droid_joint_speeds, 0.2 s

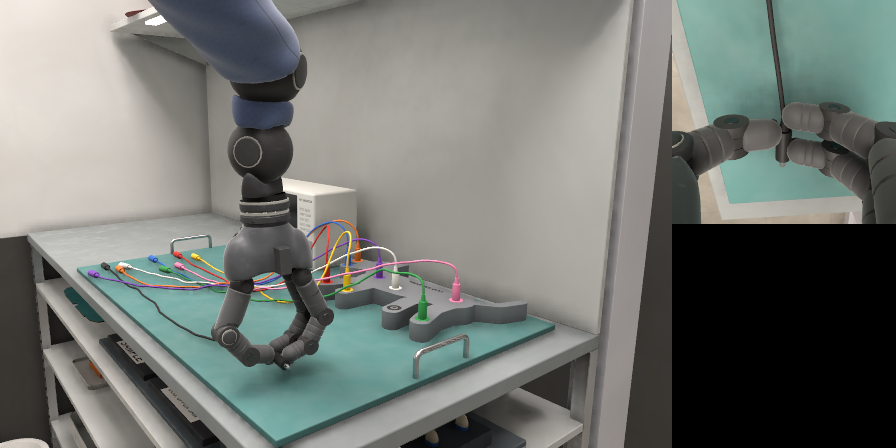R joints 86 16 -116 93 -64 -9 132, 730 11 928, 5 -1 -100, 81 58 3, 2, tips 0 -13 158, 15 8 160, -15 14 159. Torso joints 933. Base. Camera 854 -629 1230, -7 98 -19, 100 8 0

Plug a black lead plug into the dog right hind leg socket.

[-0.04, 0.45, 0.33, 0.30, 0.50, -0.12, 0.38, 1.00, 0.000, 0.000, 0.000, 0.000, 0.000, 0.000, 0.000, 0.003, 0.005, 0.006, 0.000, 0.000, 0.00]
